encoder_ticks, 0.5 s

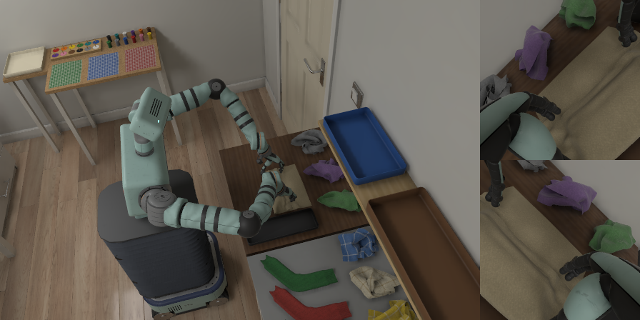R joints 87 48 -90 92 83 -66 92, 555 -109 802, -26 8 -96, 96 2 -26, 79, tips 13 -5 104, 18 87 104, 4 86 104. L joints 104 38 -112 88 89 -50 97, 557 59 802, -26 -8 -96, -97 3 26, 79, tips 12 5 104, 18 -86 104, 4 -87 104. Torso joints 200. Base. Camera 283 -1055 2262, 8 64 -76, 97 -22 -9
3038,2595,1029,3100,2998,1296,3094,79,13,-5,104,18,87,104,4,86,104,3230,2476,776,3048,3057,1476,3151,79,12,5,104,18,-86,104,4,-87,104,200,0,0,2048

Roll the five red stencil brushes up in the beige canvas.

3010,2641,1047,3219,2840,1320,3242,77,13,-5,104,18,84,105,4,84,105,3238,2513,771,3173,2834,1482,3400,76,13,5,104,18,-84,105,4,-84,105,201,0,0,2048
